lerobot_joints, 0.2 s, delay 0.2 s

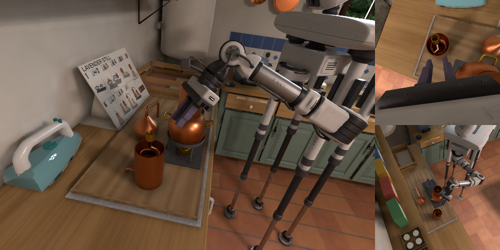R joints -70 94 66 108 99 82 -35, 798 128 232, 58 -2 -82, -5 -100 -1, 25. Torso joints 669. Base. Camera 1006 590 524, -39 -76 -52, -91 39 11
{"j1.pos": -69.9, "j2.pos": 94.2, "j3.pos": 66.5, "j4.pos": 107.5, "j5.pos": 99.5, "j6.pos": 82.5, "j7.pos": -35.2, "grip.pos": 23, "t1.pos": 669.3, "forward.pos": 0.0, "left.pos": 0.0, "turn_left.pos": 0.0}

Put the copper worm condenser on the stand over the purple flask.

{"j1.pos": -69.0, "j2.pos": 93.3, "j3.pos": 68.1, "j4.pos": 106.7, "j5.pos": 101.0, "j6.pos": 81.3, "j7.pos": -35.0, "grip.pos": 59, "t1.pos": 669.3, "forward.pos": 0.0, "left.pos": 0.3, "turn_left.pos": 0.0}
